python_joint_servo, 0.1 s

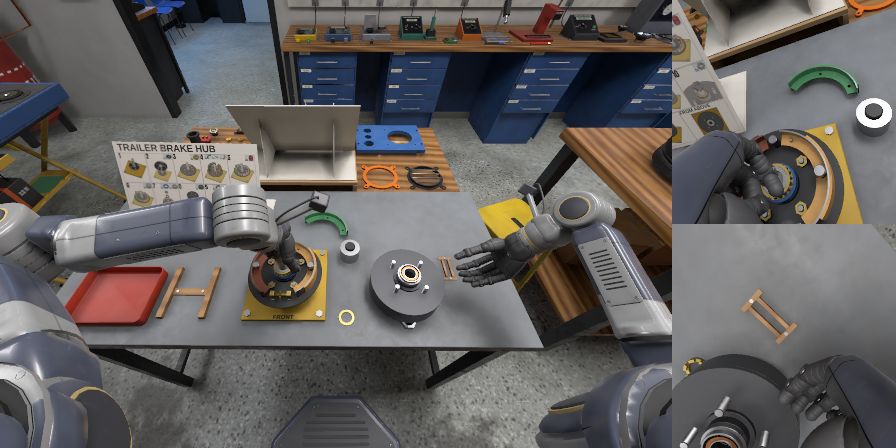R joints 76 57 -72 85 82 -100 91, 430 -300 151, -5 90 -43, 8 -43 -90, 64, tips 15 8 124, 21 86 126, 4 86 125, -12 86 122, -28 89 109. L joints 40 83 -87 121 62 -90 101, 397 85 213, -18 -24 -95, -93 -28 25, 10, tips 17 -29 107, 18 -65 107, 6 -44 74, -10 -41 66, -21 -39 59. Torso joints 670. Base. Head 0 50. Camera 111 -1 677, 64 0 -77, 0 -100 0
right.servo_j([1.324, 0.991, -1.265, 1.485, 1.437, -1.741, 1.580])
right.gripper.move(0.064)
right.move_thumb(0.015, 0.008, 0.124)
right.move_index(0.021, 0.086, 0.126)
right.move_middle(0.004, 0.086, 0.125)
right.move_ring(-0.012, 0.086, 0.122)
right.move_little(-0.028, 0.089, 0.109)
left.servo_j([0.697, 1.454, -1.521, 2.120, 1.078, -1.575, 1.769])
left.gripper.move(0.010)
left.move_thumb(0.017, -0.029, 0.107)
left.move_index(0.018, -0.065, 0.107)
left.move_middle(0.006, -0.044, 0.074)
left.move_ring(-0.010, -0.041, 0.066)
left.move_little(-0.021, -0.039, 0.059)
torso.move(0.670)
base.move(0.000, 0.000, 0.000)
head.move(-0.001, 0.871)

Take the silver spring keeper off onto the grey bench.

right.move_middle(0.004, 0.087, 0.125)
left.servo_j([0.767, 1.482, -1.565, 2.192, 1.005, -1.539, 1.651])
left.move_thumb(0.017, -0.028, 0.107)
left.move_index(0.018, -0.066, 0.108)
left.move_middle(0.006, -0.044, 0.075)
